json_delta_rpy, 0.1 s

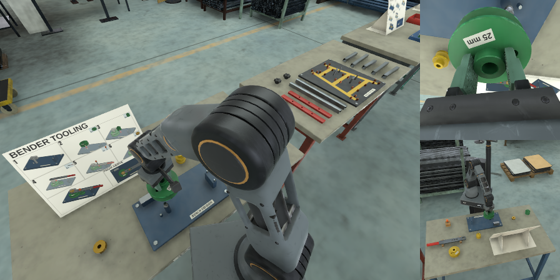R 333 276 1028, -1 0 -100, -74 67 0, 41. Base. Head -9 51. Camera 15 155 1609, 63 -9 -77, -15 -99 0

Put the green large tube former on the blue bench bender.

{"arm": {"position": {"x": -9.6, "y": 0.5, "z": -3.2}, "rotation": {"roll": 0.0, "pitch": -0.3, "yaw": -5.9}, "grip": 0.34}}
